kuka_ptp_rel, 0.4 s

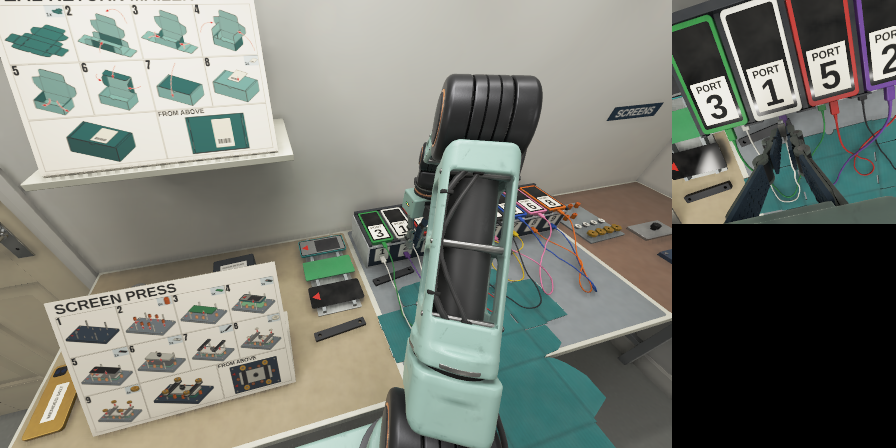R joints 26 38 -3 90 2 52 -30, 511 -259 123, 0 0 -100, 0 -100 0, 11. Torso joints 374. Base. Camera 2 114 699, 73 -19 -65, -25 -97 0

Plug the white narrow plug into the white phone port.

PTP_REL {A1 -0.46, A2 1.98, A3 0.04, A4 -3.66, A5 -0.01, A6 1.72, A7 0.61}
GRIP(0.0)
